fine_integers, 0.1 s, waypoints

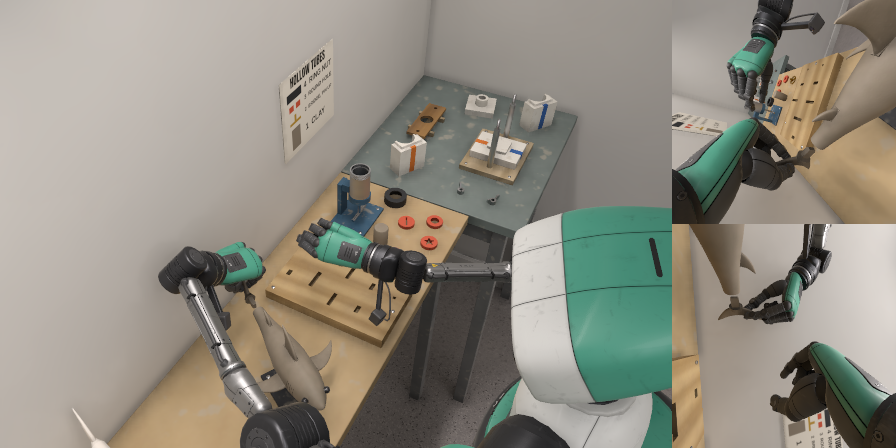R 609 -133 171, 88 -26 -39, 45 72 53, 16, tips 15 25 125, 15 68 125, 6 43 74, -10 40 66, -21 39 60. L 652 14 131, 35 -20 -91, 30 95 -9, 0, tips 16 -37 124, 16 -55 126, 7 -45 62, -10 -43 56, -22 -41 51. Base. Camera -6 491 1056, 48 -54 -69, -75 -66 -1
60854,-13316,17097,8581,17835,2140,1558,1524,2519,12468,1524,6812,12517,613,4344,7416,-1018,3994,6594,-2148,3889,5991,65179,1393,13052,3898,27188,-2118,0,1553,-3712,12409,1616,-5487,12558,679,-4533,6240,-1001,-4287,5580,-2191,-4146,5087,0,0,0

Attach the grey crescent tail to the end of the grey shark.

60794,-13316,17161,8581,17834,2139,1541,1512,2529,12468,1503,6782,12509,575,4386,7308,-1023,3990,6598,-2122,3893,6001,64578,1568,13082,3968,27113,-1811,0,1785,-4922,12003,1833,-4220,12087,677,-4445,6272,-1013,-4312,5569,-2115,-4067,5153,5,7,3
